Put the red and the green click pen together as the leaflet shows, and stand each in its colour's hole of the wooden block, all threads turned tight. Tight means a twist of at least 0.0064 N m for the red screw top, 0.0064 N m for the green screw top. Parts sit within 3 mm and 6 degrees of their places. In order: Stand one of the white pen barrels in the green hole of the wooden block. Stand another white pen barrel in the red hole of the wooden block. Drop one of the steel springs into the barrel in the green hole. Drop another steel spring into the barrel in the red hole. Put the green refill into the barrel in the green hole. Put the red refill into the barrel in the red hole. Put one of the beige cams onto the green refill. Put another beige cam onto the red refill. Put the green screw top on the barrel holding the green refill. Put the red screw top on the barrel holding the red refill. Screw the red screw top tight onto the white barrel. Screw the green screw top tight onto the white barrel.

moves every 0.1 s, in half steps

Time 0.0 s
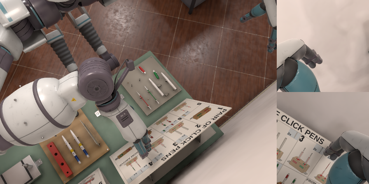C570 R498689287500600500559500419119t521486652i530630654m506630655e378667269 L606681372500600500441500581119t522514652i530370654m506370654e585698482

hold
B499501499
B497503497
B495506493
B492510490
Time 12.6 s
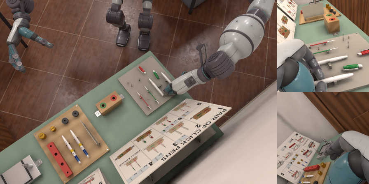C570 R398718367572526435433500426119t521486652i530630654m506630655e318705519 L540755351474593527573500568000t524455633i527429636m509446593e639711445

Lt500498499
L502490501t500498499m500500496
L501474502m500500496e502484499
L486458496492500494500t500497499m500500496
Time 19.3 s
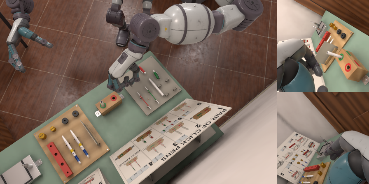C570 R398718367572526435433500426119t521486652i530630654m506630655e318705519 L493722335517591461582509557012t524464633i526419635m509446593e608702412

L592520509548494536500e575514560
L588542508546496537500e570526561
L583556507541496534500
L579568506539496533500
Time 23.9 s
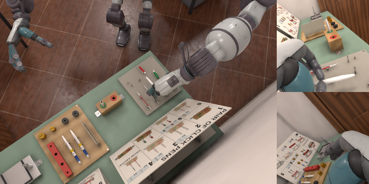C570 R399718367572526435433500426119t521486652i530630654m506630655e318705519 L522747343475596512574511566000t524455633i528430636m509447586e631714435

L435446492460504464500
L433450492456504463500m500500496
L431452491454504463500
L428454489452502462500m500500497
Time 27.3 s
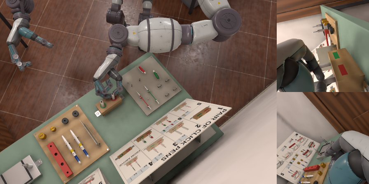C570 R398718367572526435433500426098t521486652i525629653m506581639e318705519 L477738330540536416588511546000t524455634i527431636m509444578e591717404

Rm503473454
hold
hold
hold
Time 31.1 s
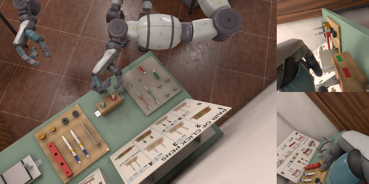C570 R406721365570525433431500428017t521532654i523584655m509555593e319709515 L476735336538541417588511546012t524465634i526419635m509445593e591716404

R592532480498512499500e526566418 L540494538547512518500
R600534478498512499500e536576408 L557504532556514521500
R600538478499512498500e546584406 L564510527560514522500
R600538478498512499500e559600410 L563512525564514521500
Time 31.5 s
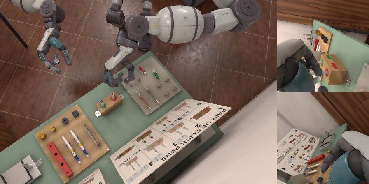C570 R426729360564524427425500434017t521532654i523584655m509554593e326724496 L487738344522575438591506540012t524465634i526419635m509445593e607709412

R593538477495510497500e574618425 L563512524564512521500
R587540475494510495500e587632440 L562512522564510519500
R580542473492510494500e597634453 L560514520566510519500
R571540471490510493500e606634472 L557516519563510517500
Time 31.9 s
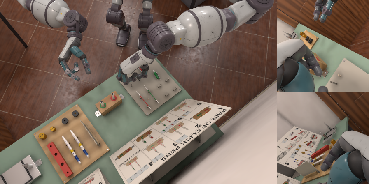C570 R444737355560518422421500439017t521532654i523584655m509554593e344751482 L499742351507597478594501534012t524465634i526419635m509445593e619704420

R565540471487510491500e613632488 L548520515552508514500
R559540473487510491500e612616497 L532528510534504509500
R550536477487510491500e604598506 L516526504518502505500
R538528481490508493500e586576509
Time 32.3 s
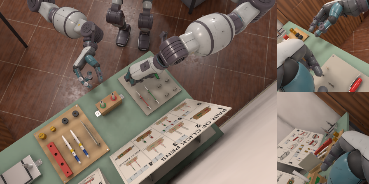C570 R456744349555508417417500445017t521532654i523584655m509554593e367775481 L505747354500600499595500531012t524465634i526419635m509445593e622706423

R523520487492504494500 L502502499
R511508495 L500500500502500499500
L500500500
hold
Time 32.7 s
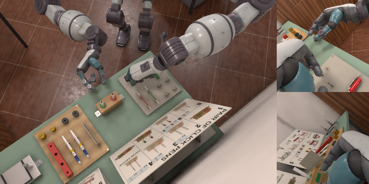C570 R458745348554505416416500445017t521532654i523584655m509554593e374781482 L505747354501600500595499531012t524465634i526419635m509445593e622706423

hold
hold
L497514505t500498499i500502500
L495526510498498501500t500495499i500505500
L496532509
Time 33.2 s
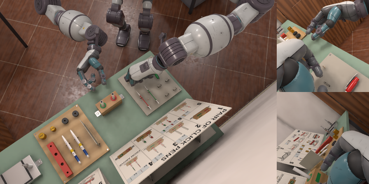C570 R458746348554505416416500445017t521532654i523584655m509554593e374781482 L504750355501600499595500531010t524463633i526421635m509445593e622708423

L499528504t500497500i500503500
L499518502t500502500
Lt500500499i500502499m500500497
L500500500t500501500i500501500m499500500
hold
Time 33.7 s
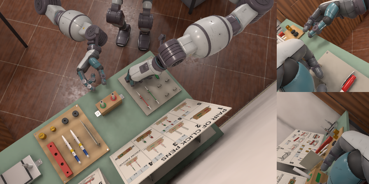C570 R458745348554505416416500445017t521532654i523584655m509554593e374781482 L504754355500600499595500532006t524461633i527425635m508446592e622709424

Lt500499501i500501501m500500501
Lt500496500i500504500
Lt500495500i501505500
Lt500495500i501505500
Lt500496500i501505500
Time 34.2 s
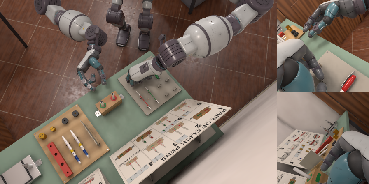C570 R458745348554505416416500445017t521532654i523584655m509554593e374781482 L504754355500600499595500532000t524457633i527429636m509445593e622709424

Lt500497500i500505500
Lt500497500i500505500
Lt500496500i500501500
Lt500499499i500501499m500500499
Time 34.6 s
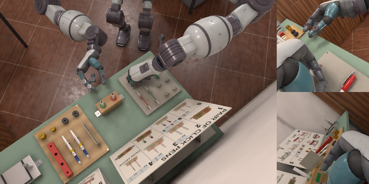C570 R458745348554505416416500445017t521532654i523584655m509554593e374781482 L504754355500600499595500532000t524454634i527433636m509446593e622709424

L500500500i500502498m500500497
L500496500t501499499i501504498m500501496
L500482500m500500496
L497464497m500500496
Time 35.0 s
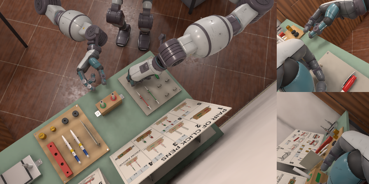C570 R458746348554505416416500445017t521532654i523584655m509554593e374781482 L504752355500600499595500532000t524454633i528433635m509446589e622709424

L480444483e481478478
L461430467501500502500m500500498e462474461
L448426457499500502500e449472452
L442428450
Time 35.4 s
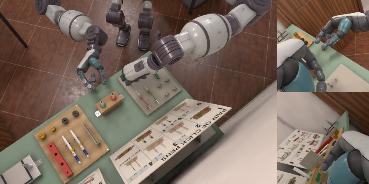C570 R458746348554505416416500446017t521532654i523584655m509554593e374781482 L497738349499600499595501532000t524454633i528434635m509446586e615704417

L439432447499500502500
L434440444
L428456439497500503500
L423472435495500504500e418484455
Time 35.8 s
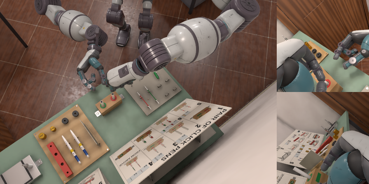C570 R458745348554505416416500446017t521532654i523584655m509554593e374781482 L482725337497600499595503531000t524454633i528434635m509446586e599700405

L423488435e418488459
L428502439497498503500e421496464
L446514455497498503500
L467516472497500503500
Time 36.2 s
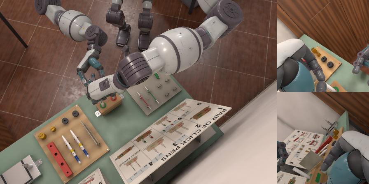C570 R458746348554505416416500446017t521532654i523584655m509554593e374781482 L467725324495600498595505532000t524454633i528434635m509446586e582698398

L488512487
hold
hold
hold
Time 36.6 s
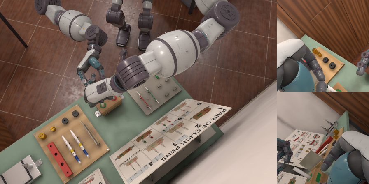C570 R458745348554505416416500445017t521532654i523584655m509554593e374781482 L466726323494600497595506531000t524454633i528434635m509446586e580699397

L499510496498500501500
L498518494
L499520496
L500516500
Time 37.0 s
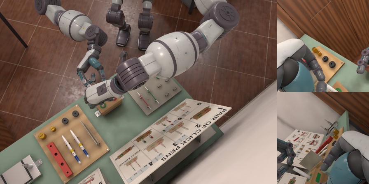C570 R458746348554505416416500445017t521532654i523584655m509554593e374781482 L465729322494600496595507531000t524454633i528434635m509446586e580701397

L500510500
hold
hold
Lt500498499i500501500
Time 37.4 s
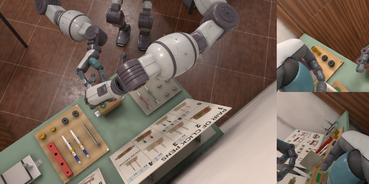C570 R458745348554505416416500445017t521532654i523584655m509554593e374781482 L465731322494600496595507531000t524454633i528434635m509446586e580702397

Lt500499500
Lt500501500i500499500
hold
Lt500502500i500499499
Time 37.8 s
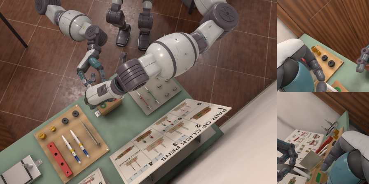C570 R458745348554505416416500445017t521532654i523584655m509554593e374781482 L465730322494600496595507531000t524455633i528433636m509446586e580702397

Li500499500
Lt500504500i499497500
Lt500506500i499492500m500500502
Lt500504500i499492500m500500504
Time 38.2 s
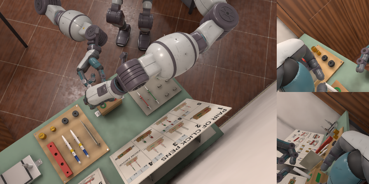C570 R458745348554505416416500445017t521532654i523584655m509554593e374781482 L465730322494600496595507531003t524460633i527428635m509446587e580702397

Lt500501500m500501504
Lm500500505
hold
L501496502
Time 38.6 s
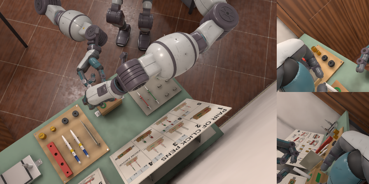C570 R458745348554505416416500445017t521532654i523584655m509554593e374781482 L465730322494600496595507531005t524460633i527424636m509446592e580702397

L501482504
L509466508
L535468529501500498500e539480514
L565482552503500497500e570488528
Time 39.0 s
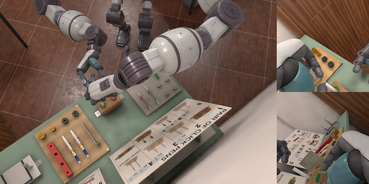C570 R458746348555505416416500445017t521532654i523584655m509554593e374781482 L470725326495600496595506531005t524460633i527424636m509446592e584699398

L580502560503500497500e583500536
L580524560503500495500
L570550557503500495500
L561566551505500496500
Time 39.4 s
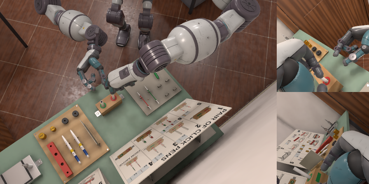C570 R458745348555505416416500445017t521532654i523584655m509554593e374781482 L487731339498600497595503532005t524460633i527424636m509446592e602701407

L554576543505500496500
L546576537e548524536
L530564525e532516526
L516544512
